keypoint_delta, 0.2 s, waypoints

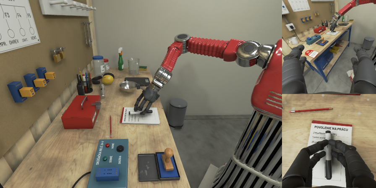R -2 456 670, -51 86 -7, -14 0 99, 0, tips 18 -8 146, 18 5 146, -18 12 146, -18 -17 147. L 458 272 96, -65 26 71, 76 19 63, 126, tips 18 74 147, 18 -74 147, -18 -74 147, -18 74 147. Camera 498, 1 47 88, 100 -3 0

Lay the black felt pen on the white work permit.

R501512503499500500499500500t500503499i500496498m500495498r500507498 L500500500
